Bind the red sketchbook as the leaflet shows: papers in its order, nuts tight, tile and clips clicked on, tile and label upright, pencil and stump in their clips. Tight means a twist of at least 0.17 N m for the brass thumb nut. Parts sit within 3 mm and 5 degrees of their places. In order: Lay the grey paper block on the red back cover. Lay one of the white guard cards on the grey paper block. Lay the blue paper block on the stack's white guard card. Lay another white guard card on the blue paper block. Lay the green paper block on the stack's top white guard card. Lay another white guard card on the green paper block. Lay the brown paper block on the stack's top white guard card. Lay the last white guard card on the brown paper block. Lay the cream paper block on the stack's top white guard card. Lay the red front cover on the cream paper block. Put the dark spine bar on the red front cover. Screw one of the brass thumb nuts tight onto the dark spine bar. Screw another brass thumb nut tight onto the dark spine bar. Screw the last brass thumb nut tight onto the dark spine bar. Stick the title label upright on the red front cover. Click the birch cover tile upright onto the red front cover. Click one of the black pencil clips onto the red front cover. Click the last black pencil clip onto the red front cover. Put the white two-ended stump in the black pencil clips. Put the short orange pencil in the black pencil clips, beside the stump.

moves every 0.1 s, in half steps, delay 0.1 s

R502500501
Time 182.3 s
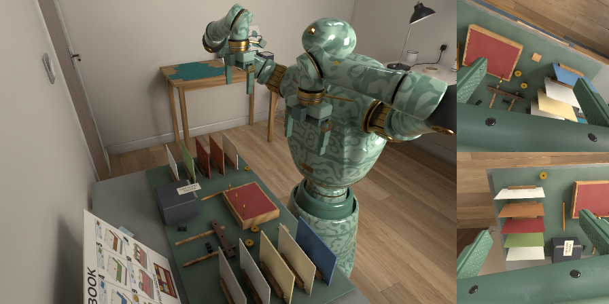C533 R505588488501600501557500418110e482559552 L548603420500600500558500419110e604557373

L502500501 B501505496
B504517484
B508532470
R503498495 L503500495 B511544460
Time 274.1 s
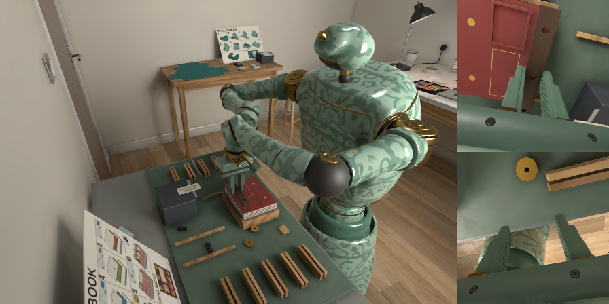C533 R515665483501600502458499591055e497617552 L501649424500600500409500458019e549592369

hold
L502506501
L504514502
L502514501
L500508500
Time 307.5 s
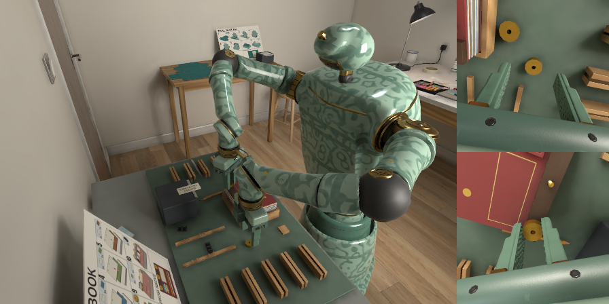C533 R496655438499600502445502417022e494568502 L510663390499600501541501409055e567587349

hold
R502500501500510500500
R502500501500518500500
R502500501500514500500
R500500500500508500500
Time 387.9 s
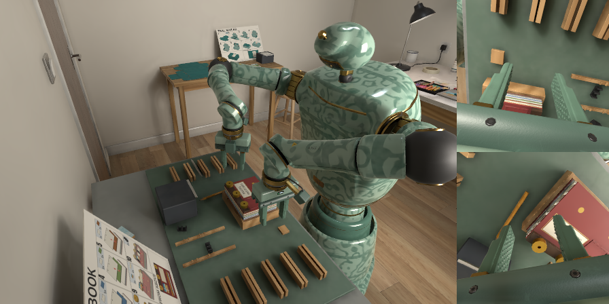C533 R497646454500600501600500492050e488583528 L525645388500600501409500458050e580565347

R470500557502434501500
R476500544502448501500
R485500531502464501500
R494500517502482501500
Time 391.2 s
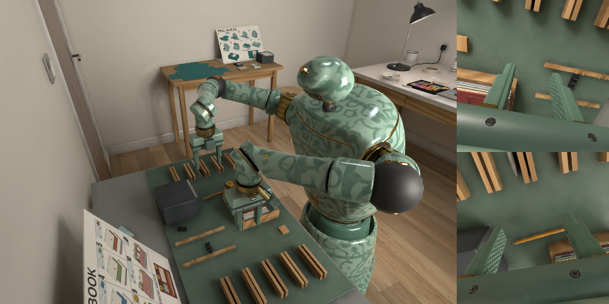C533 R471653461501600503592498539072e481603531 L502648384501600501409501460044e564584350

R403528475499506502500 L413508482
R405526476 L434506486499502502500
R409526476498504504500 L455504492
R416524477498504504500 L478502496
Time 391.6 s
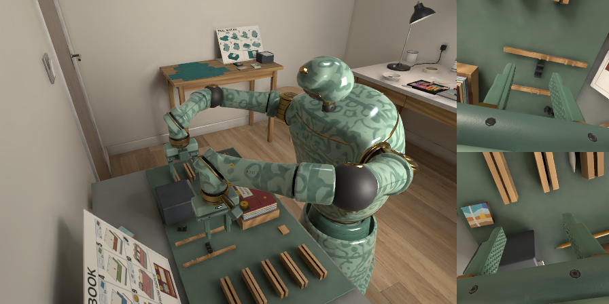C533 R450659456502600503593497536072e479609519 L486650381501600500408501461044e553589357

R425520479499504502500
R443516486499504502500
R461512490
R480506495
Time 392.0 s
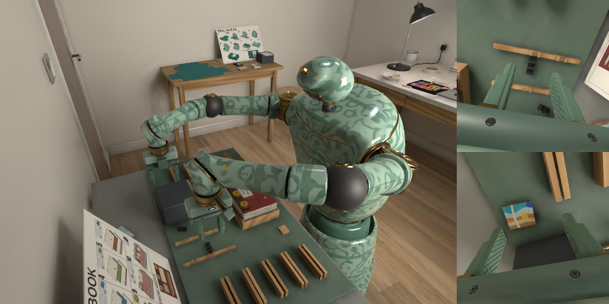C533 R436664452502600502594497533072e479613508 L484650380500600500408500461044e553589357

hold
hold
hold
hold
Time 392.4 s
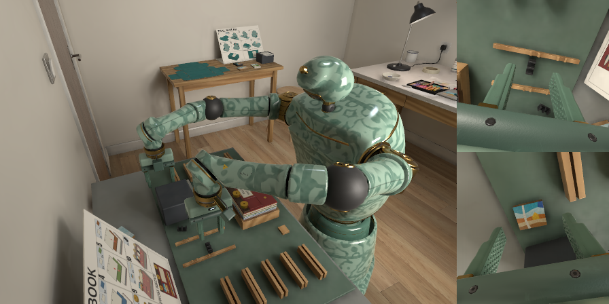C533 R434664452501600502594498533072e479613507 L484650380500600500408500461044e553589357

hold
R500496500
L502496501
hold
hold
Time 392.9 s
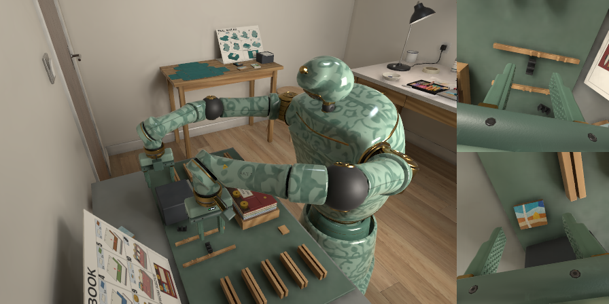C533 R434664451501600502594498533072e479613507 L484650380500600500408500461044e553589357

hold
R500516500499500502482
R500534500
R499542502
R497536501
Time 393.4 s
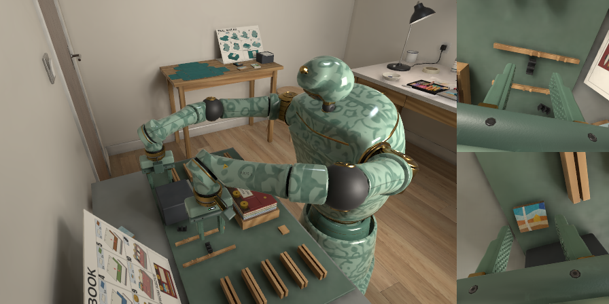C533 R434668451501600502594499533054e479615508 L484650380500600500408500461044e553589357

R500520500
R502506501500500500460
R502500501500500500460
R502498501500500500490
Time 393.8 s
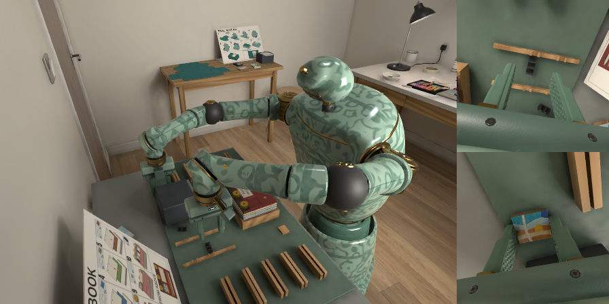C533 R434673451501600502594499533041e479618508 L484650380500600500408500461044e553589357

R500498500500500500490
R500494500500500500490
R502476501
R502450501
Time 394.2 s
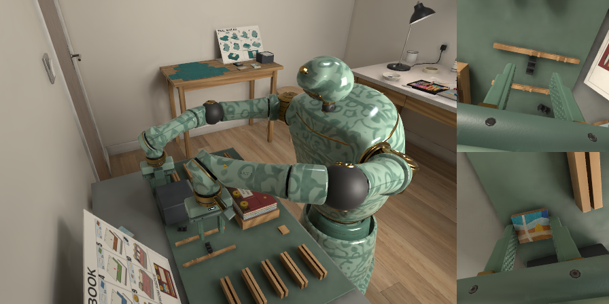C533 R434672451501600502594499533041e479618507 L484650380500600500408500461044e553589357

R502422501
R504402500
R510390498500496500500
R521390494500490500500
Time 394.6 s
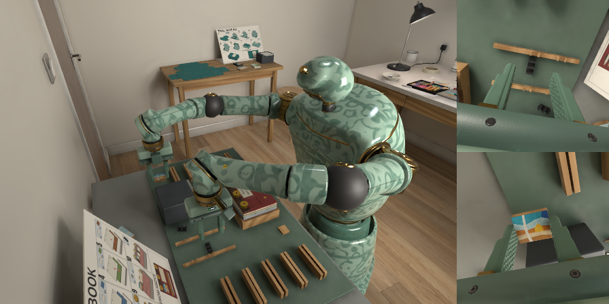C533 R434654451500600501594499533041e479610507 L484650380500600500408500461044e553589357

R549408481500472500500
R578432471502456501500
R599464466502444501500
R609488459501438498500
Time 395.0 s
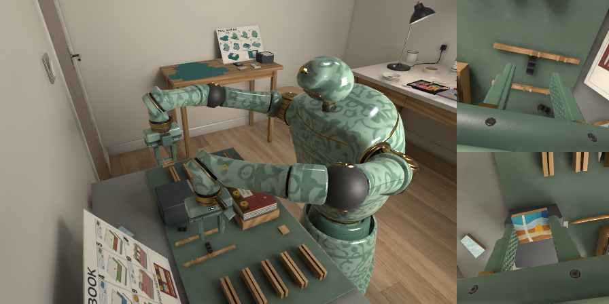C533 R449636445499600502580500559041e481599508 L484650380500600500408500461044e553589357

R612498457501436498500
R612500457501436498500
R614500457501436498500
R614502457501434498500
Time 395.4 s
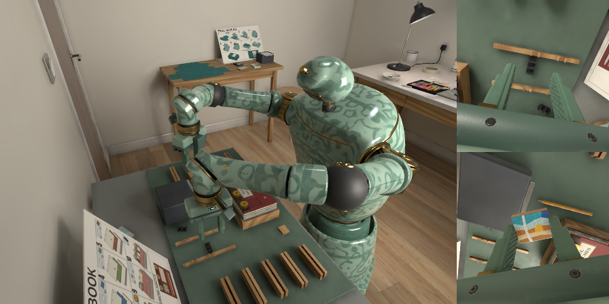C533 R469636437499600502549499587041e481599507 L484650380500600500408500461044e553589357

R611502458501436498500
R611500458501436498500
R611500458501436498500
R609504457499436497500
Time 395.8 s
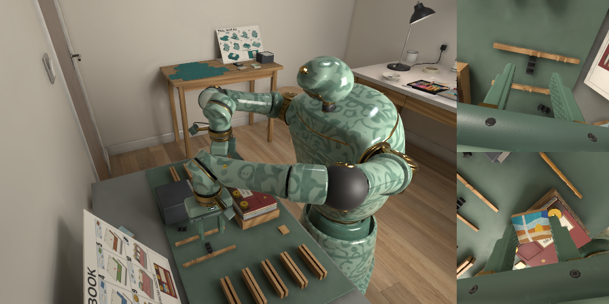C533 R496636427499600502497498600041e483599495 L484650380500600500408500461044e553589357

R606514460499438497500
R593528465501446498500
R561554476501466498500
R529574490498484499500
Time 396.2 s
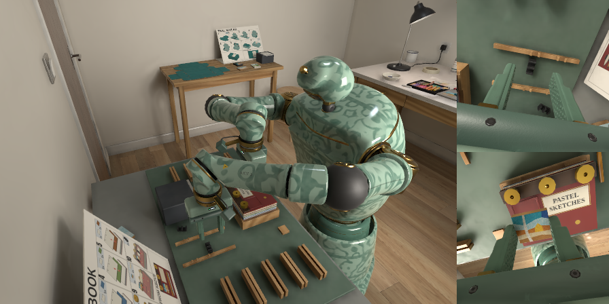C533 R514641419499600503461497592041e486603484 L484650380500600500408500461044e553589357

R508568497
R502546501
R502522501
R500506500
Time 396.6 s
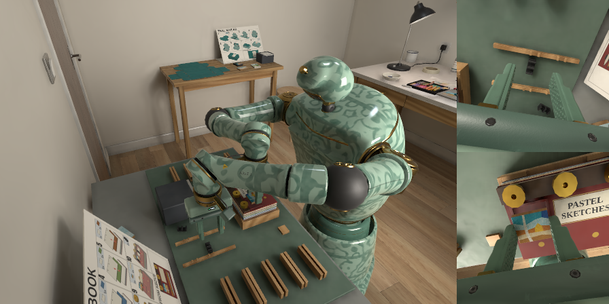C533 R516654419500600502458498591041e486615482 L484650380500600500408500461044e553589357

hold
hold
R499508502
R499518502
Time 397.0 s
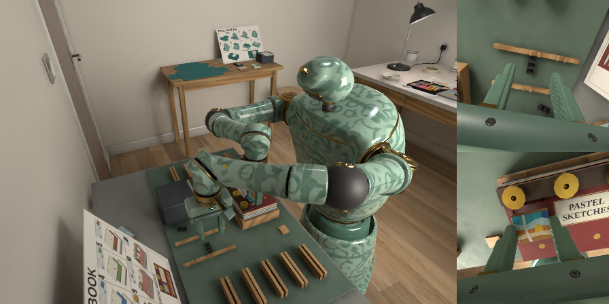C533 R515654419499600502458498591041e486615482 L484650380500600500408500461044e553589357

R500520500
R500516500
R502516501
R502522501e501524498
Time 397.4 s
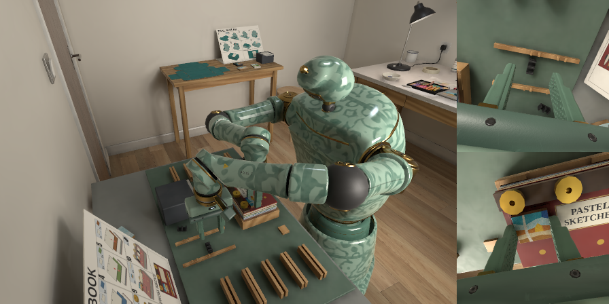C533 R515657419499600501458499591041e486618482 L484649380500600500408500461044e553589357

Re501524498
R502520501
hold
hold
R502514501 L495514506
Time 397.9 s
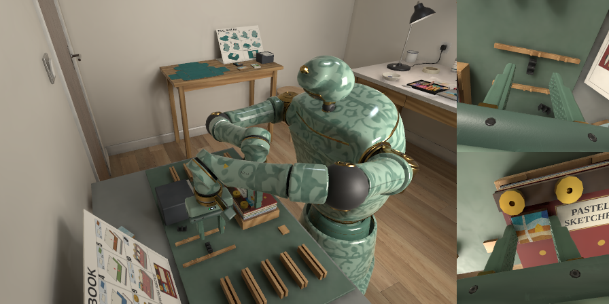C533 R515657419499600501458498591041e486619482 L484649380500600500408500461044e553589357

R502508501 L492530516
R502502501 L489544523e486514511
R502498501501500498510 L487548527
L490542524
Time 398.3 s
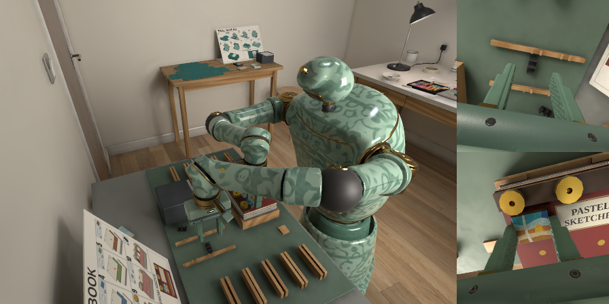C533 R515657419499600501458498591041e486619482 L482656383500600500408500461044e550592359

R502496501 L494528517
R502484501 L497514510
R499472502500502500508
R488460506500510500500
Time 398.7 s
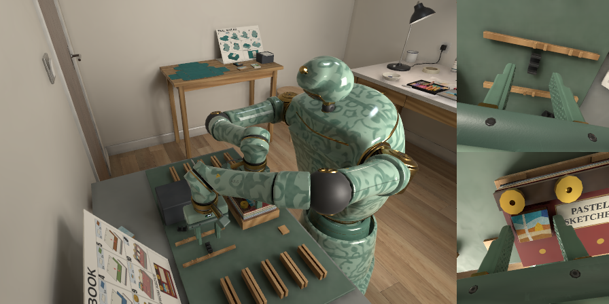C533 R515655419500600502458498591059e486616482 L480663387500600500408500461044e547595361

R474452512500520500500
R442466523500542500500
R413488533502566501500
R398500542500576500500
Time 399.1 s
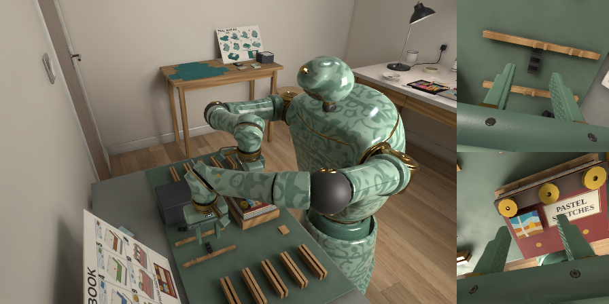C533 R506647422500600502481498598059e483608491 L481662387500600500408500461044e547595361

R398500542500576500500e483492563
R398498535500580500500e488492552
R398498526500584500500e494488535
R401498512502586501500
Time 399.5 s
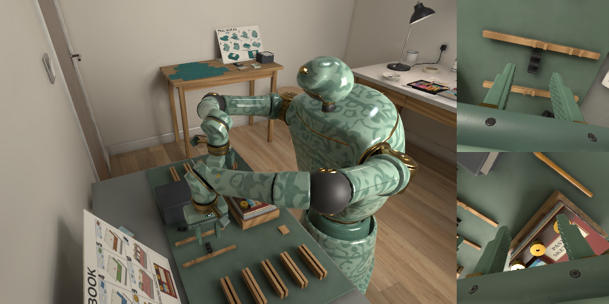C533 R486648430501600502532498595059e481606500 L480663387500600500408500461044e547595360

R406498501502588501500
R413500487500588500500
R413500478499588502500
R420500477501580503500
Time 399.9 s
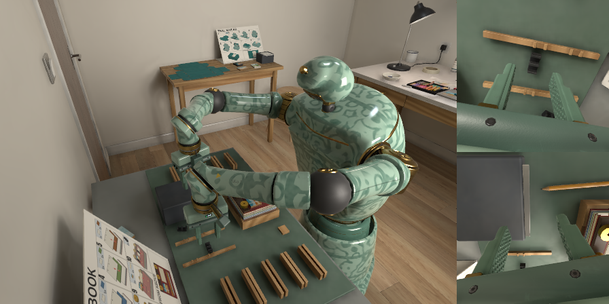C533 R463648430502600502588497547059e482602497 L480663387500600500408500461044e547595360

R433502478501570503500
R456514485501546503500
R482524491499520502500
R495518496499506502500 L502498501
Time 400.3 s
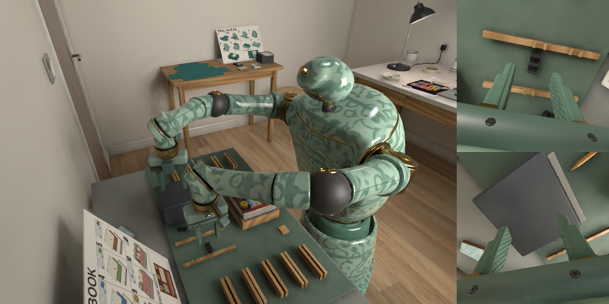C533 R450650427501600502600499505059e485603489 L480663387500600500408500461044e547595361

hold
hold
hold
R502500501 L500516500502500501482
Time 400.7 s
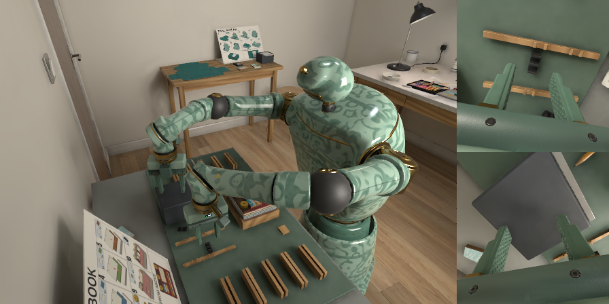C533 R450651426501600502600499503059e484603489 L481662387500600500408500461044e547595360

L501534498502502501500
L501542498
L500536500500502500500
L502520501
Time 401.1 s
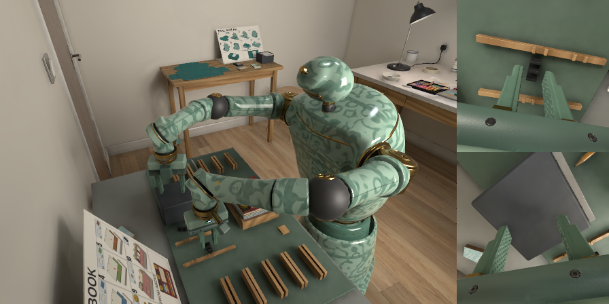C533 R450652426501600502600499504059e484603489 L480670387500600501408500462026e546600359

L502506501499500502474
hold
hold
hold
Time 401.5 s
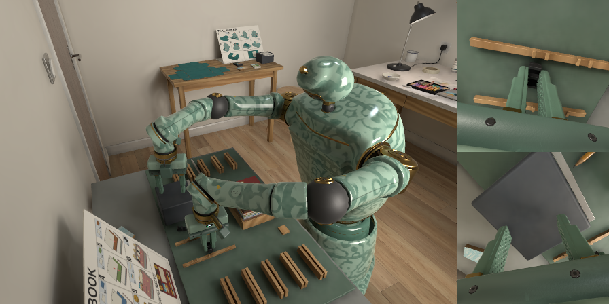C533 R450651426501600502600499504059e484603489 L480671387499600501408499462013e547600359

L500496500
L500476500
L502450501
L504420502500502500500e510454507
L510402507500508500500e513444511
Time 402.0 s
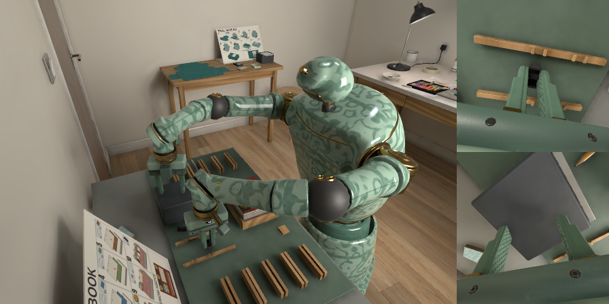C533 R450652426501600502600499504059e484603489 L480664387499600501407499462013e548595360

L532406526500530500500e519448502
L557424548498554499500
L577458562498574499500
L588484571501586498500
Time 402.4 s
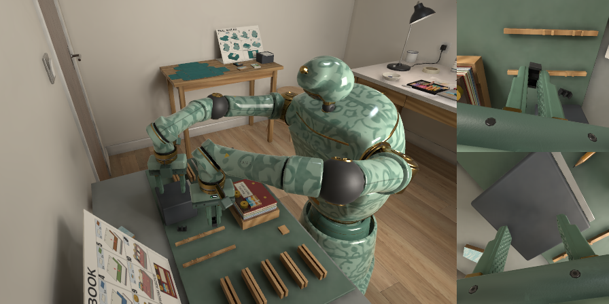C533 R450652426501600502600499504059e484603489 L489646394498600500401498490013e554586358

L594496577501590498500
L595500579499590497500
L593500578499590497500e498502499
L590504577501590498500e493504505
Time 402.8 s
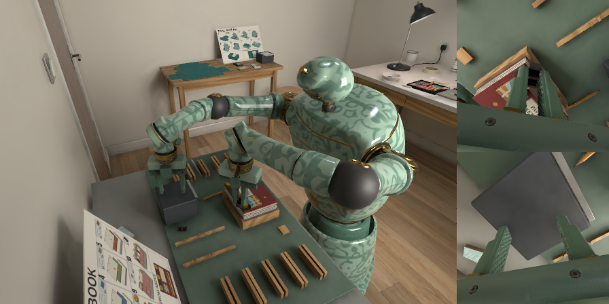C533 R450652426501600502600499504059e484603489 L506645408499600500412499547013e556586355

L583512571501582498500e485512508
L570522558501568498500
L541534535501540498500
L515538514
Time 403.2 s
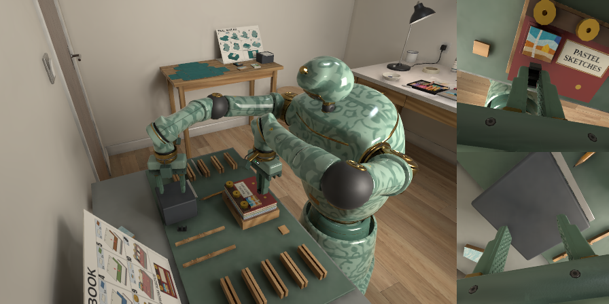C533 R450651426501600502600499504059e484603489 L523648423499600500453500588013e554588357

L503524504
L502508501
hold
hold
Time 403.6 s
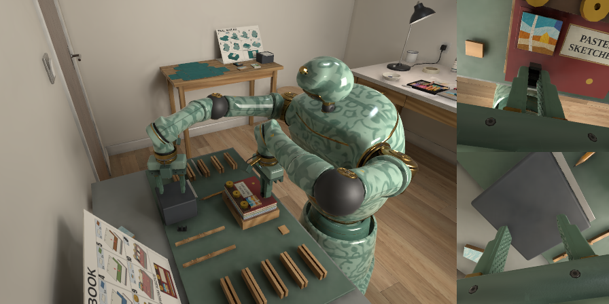C533 R450652426501600502600499504059e484603489 L525653424500600500458500591013e551592357

L502506501
L502514501
L502516501
L502516501
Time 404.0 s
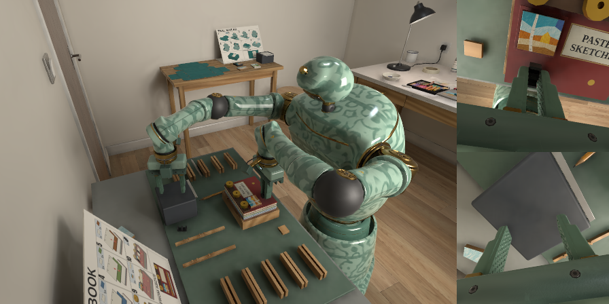C533 R450652426501600502600499504059e484603489 L525655424500600500458500591013e551594357

L502518501
L502522501
L502522501
hold
hold
